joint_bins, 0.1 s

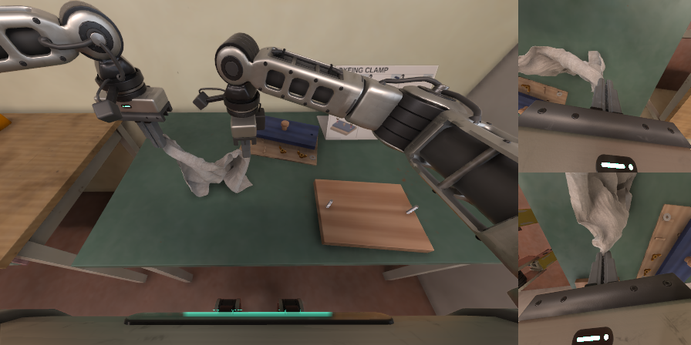R joints 80 7 -76 85 78 -101 -19, 431 32 203, 0 0 -100, 100 8 0, 2. L joints 109 54 -107 107 -79 86 -133, 428 240 239, 0 0 -100, 6 100 0, 2. Torso joints 454. Base. Head 0 52. Camera 115 0 520, 62 0 -79, 0 -100 0

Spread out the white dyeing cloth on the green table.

137 131 128 121 135 127 121 7 130 116 130 110 133 133 124 7 128 128 128 128 128 128
